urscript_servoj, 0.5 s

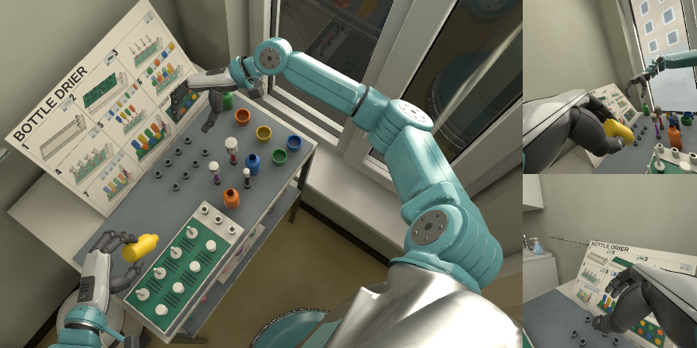R joints 37 49 -20 79 97 -55 -7, 572 -307 187, 3 66 -75, 97 17 18, 47, tips 15 16 125, 21 78 126, 4 78 126. L joints 69 39 -82 102 77 -14 21, 497 -18 207, -3 -66 -75, -71 55 -45, 29, tips 16 -24 124, 21 -67 126, 4 -69 125. Torso joints 317. Base. Camera 216 -3 1035, 18 -31 -93, -85 -53 1
servoj([0.6517, 0.8499, -0.3473, 1.3713, 1.6966, -0.9623, -0.1277]) # right
rq_move(129) # right
set_thumb([0.015, 0.016, 0.125]) # right
set_index([0.021, 0.078, 0.126]) # right
set_middle([0.004, 0.078, 0.126]) # right
servoj([1.2074, 0.6785, -1.4319, 1.7753, 1.3389, -0.2486, 0.3587]) # left
rq_move(178) # left
set_thumb([0.016, -0.024, 0.124]) # left
set_index([0.021, -0.067, 0.126]) # left
set_middle([0.004, -0.069, 0.125]) # left
set_torso([0.317])
set_base([0.000, 0.000, 0.0000])

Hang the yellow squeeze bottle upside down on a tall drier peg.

servoj([0.8076, 0.8921, -0.4570, 1.2005, 1.4869, -1.0407, -0.2851]) # right
rq_move(128) # right
set_thumb([0.015, 0.015, 0.125]) # right
servoj([1.2748, 0.5917, -1.3876, 1.8973, 0.9288, -0.7591, 0.7085]) # left
rq_move(217) # left
set_thumb([0.016, -0.032, 0.123]) # left
set_index([0.021, -0.062, 0.125]) # left
set_middle([0.004, -0.066, 0.125]) # left
